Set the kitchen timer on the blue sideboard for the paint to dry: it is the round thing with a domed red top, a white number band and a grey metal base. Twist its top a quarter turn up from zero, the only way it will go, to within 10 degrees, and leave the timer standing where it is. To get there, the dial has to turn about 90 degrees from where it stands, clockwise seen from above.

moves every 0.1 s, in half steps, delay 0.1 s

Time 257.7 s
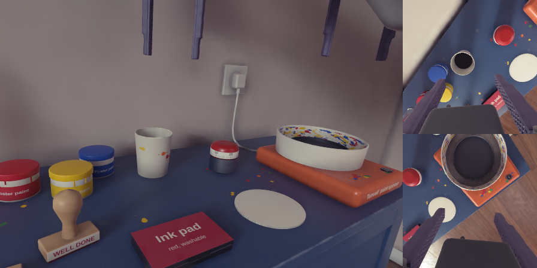C515 R565493375500600500598500481080e609446343 L485499381500600500598500481080e457447334

hold
L513506504500494500500
L530516509500486500500
L554532516500478500500
L571544521500470500500
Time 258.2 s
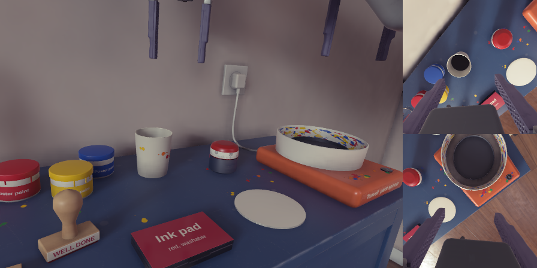C515 R565493375500600500598500481080e609446343 L489501383500600500599500487080e458447336

L582554525500464500500
L580560524500462500500
L573568521502462500500
L565576520502462498500
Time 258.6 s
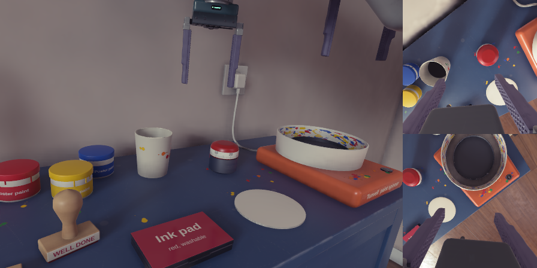C515 R565493375500600500598500481080e609446343 L505513387499600499599501512080e466450346

L552576517502464498500
L535572512502468500500
L520562507502476500500e523518514
L509546502500482500500e516514509
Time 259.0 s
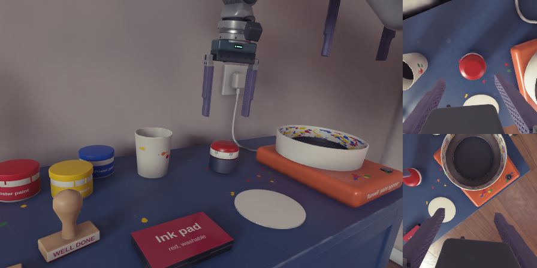C515 R565493375500600500598500481080e609446343 L515530390500600500593500538080e476457353

L502526502500488500500
L500512500
hold
hold
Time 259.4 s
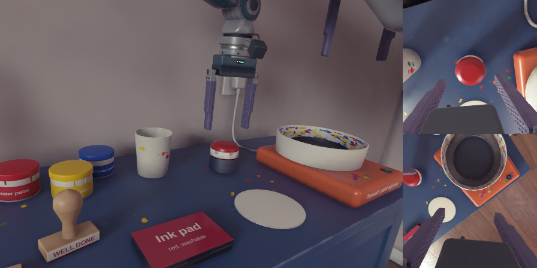C515 R565493375500600500598500481080e609446343 L516533390500600500591501542080e477458354

L500504500
L500522502
L500544502
L502556500502502498500
L502554500
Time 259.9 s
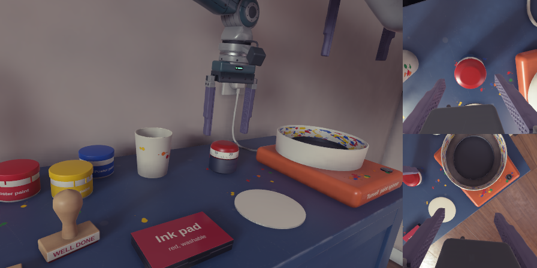C515 R565493375500600500598500481080e609446343 L516538391500600500591501542080e478460354

L500540500
L500526502
L500514500
hold
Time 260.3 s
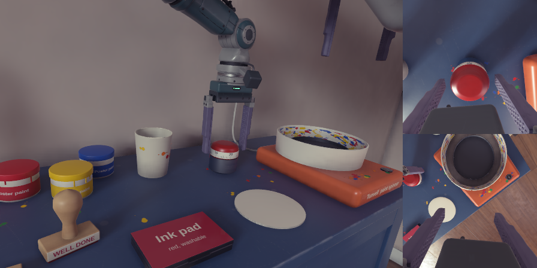C515 R565493375500600500598500481080e609446343 L516547391501600500591499542080e480465354

L500500500
hold
L500498500500500500495
L500500500
hold
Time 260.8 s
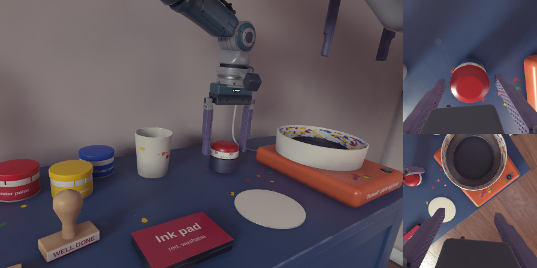C515 R565493375500600500598500481080e609446343 L516547391501600500591499542080e480465354

hold
L500500500500500500495
hold
L500500500500500500495
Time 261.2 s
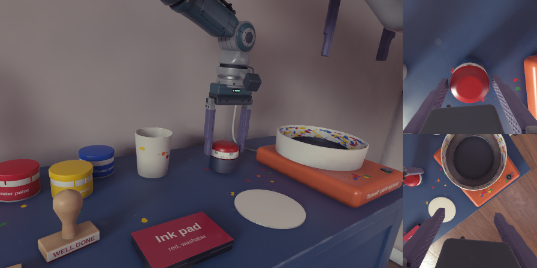C515 R565493375500600500598500481080e609446343 L516547391501600500591499542070e480465354

hold
L500500500500500500495
hold
L500500500500500500495
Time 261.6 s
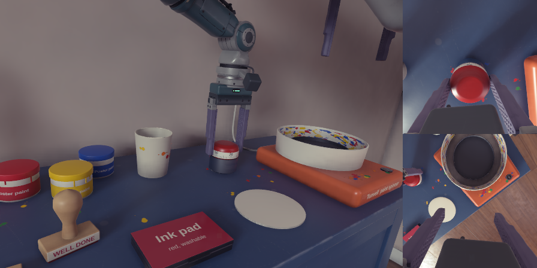C515 R565493375500600500598500481080e609446343 L516547391501600500591499542061e480465354

hold
L500502498
L497510494498500500500
L494518491496502503500
L494520489496518503500
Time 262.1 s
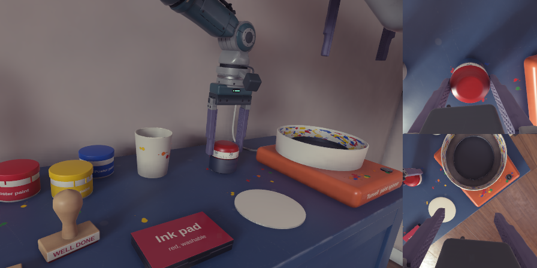C515 R565493375500600500598500481080e609446343 L516547391501600500591499542061e480465354

L494520489496538503500
L494520489496556501500
L494520489496568501500e507502503
L494518489498574502500
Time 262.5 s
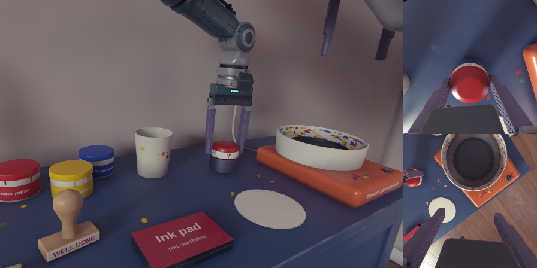C515 R565493375500600500598500481080e609446343 L516548391501600499599499514061e480465354

L494518489498576502500
L494518489498576502500
L494518489498576502500
L494518489498576502500
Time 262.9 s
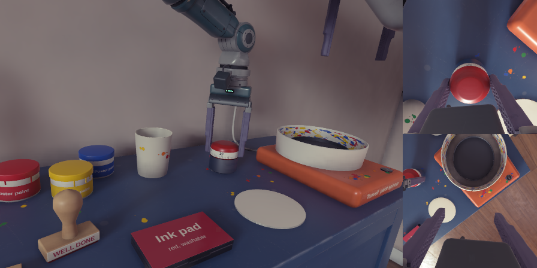C515 R565493375500600500598500481080e609446343 L516548391500600499595499469061e481465354

L494518489498576500500
L494518489498576500500
L494516489496574501500e507500505
L494516489496562503500
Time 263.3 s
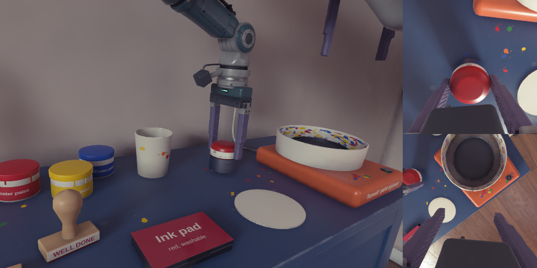C515 R565493375500600500598500481080e609446343 L516548391501600500566499425061e480465354

L494514491498548502500
L497508494500528500500
L500500498502512500500
L500498500
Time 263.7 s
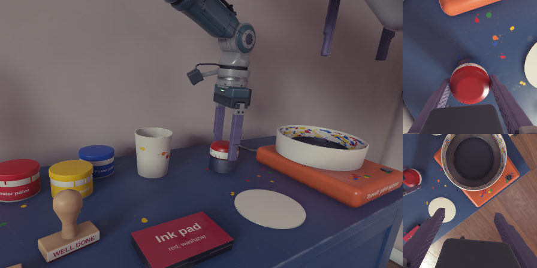C515 R565493375500600500598500481080e609446343 L516548390500600500537499407061e481464355

L500498502502500500505
L500498502500500500500
hold
hold
hold
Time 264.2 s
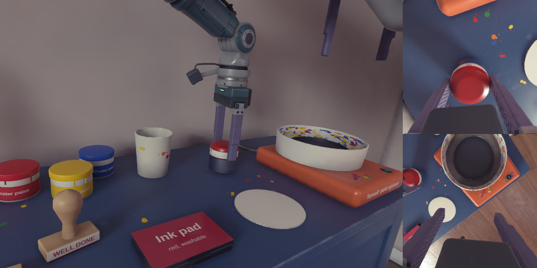C515 R565493375500600500598500481080e609446343 L516548390500600500536500407061e481464355

hold
hold
L500500502500500500519
hold
L500500500
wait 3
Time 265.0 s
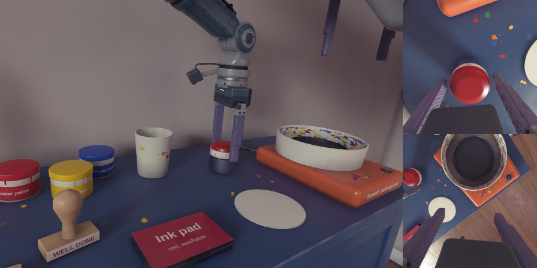C515 R565493375500600500598500481080e609446343 L516548390500600500536500407079e481464355

L500484500
L500458500
L498426500
L500402500
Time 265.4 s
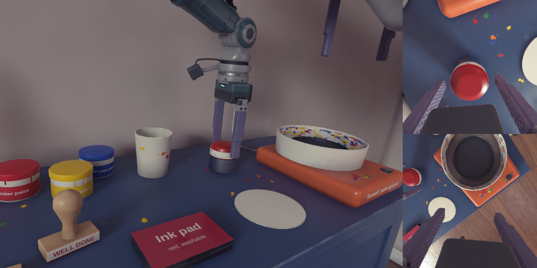C515 R565493375500600500598500481080e609446343 L516544390500600500536500407080e480462354

L500396500
L500408500
L500436500e494466499
L500470500
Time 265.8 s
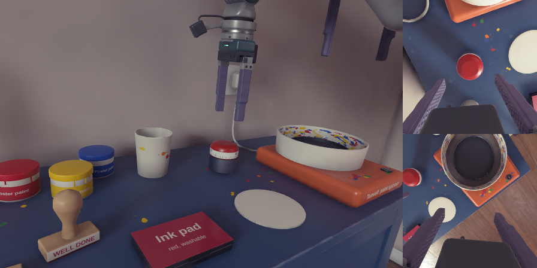C515 R565493375500600500598500481080e609446343 L516524390500600501536500407080e475454353

hold
hold
hold
hold
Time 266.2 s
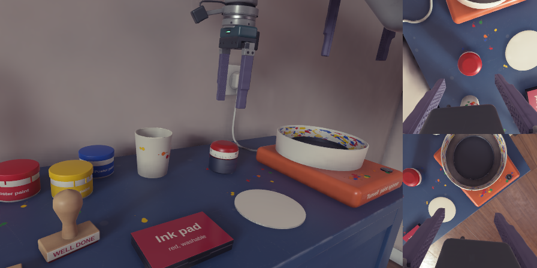C515 R565493375500600500598500481080e609446343 L516520390500600500536500407080e475451353

hold
hold
hold
hold
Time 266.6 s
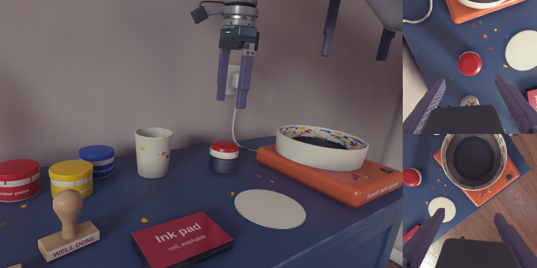C515 R565493375500600500598500481080e609446343 L516520390500600500536500407080e476451353

hold
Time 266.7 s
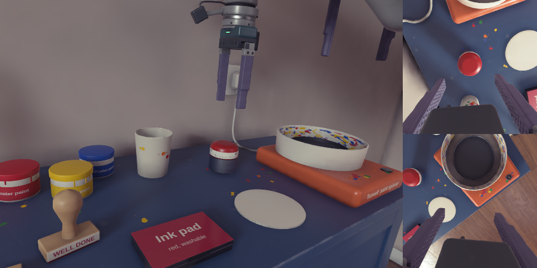C515 R565493375500600500598500481080e609446343 L516520390500600500536500407080e476451353

hold
hold
hold
hold
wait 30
done
